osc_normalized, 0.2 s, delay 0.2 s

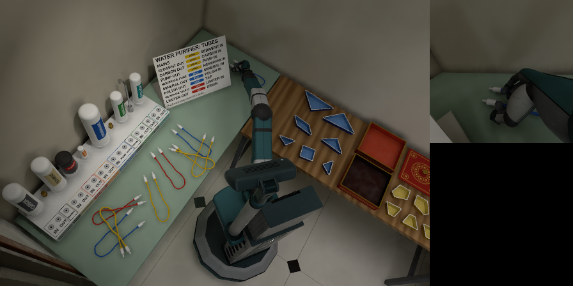R 846 -240 27, 64 33 -69, 44 -90 -1, 11, tips 18 29 106, 18 65 107, 6 44 73. Base. Camera -260 534 1580, 38 -26 -89, -37 -92 11

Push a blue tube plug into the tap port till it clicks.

[0.030, 0.013, -0.031, -0.012, 0.000, 0.011, 0.75, 0.000, 0.000, 0.000, 0.000, 0.000, 0.000, 0.000, 0.000, 0.000, 0.000, 0.000, 0.000]
